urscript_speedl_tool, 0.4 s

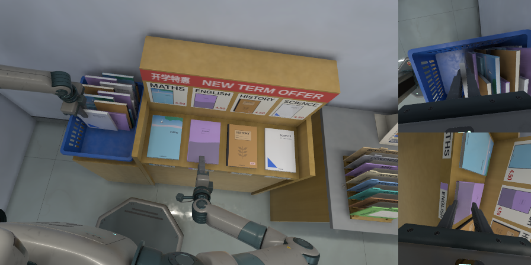R 103 1078 244, 5 58 82, 4 -82 58, 40. L -421 1051 454, -1 100 1, 10 -1 99, 12. Base. Camera 1248, 8 94 34, 100 -9 0

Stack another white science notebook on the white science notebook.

speedl(in_tool([0.111, 0.016, -0.083, -0.75, 0.13, -0.23]), a=5) # right
rq_move(174) # right
speedl(in_tool([-0.004, -0.031, -0.247, 0.03, -0.03, -0.02]), a=5) # left
rq_move(254) # left
set_base([0.000, 0.000, 0.000])
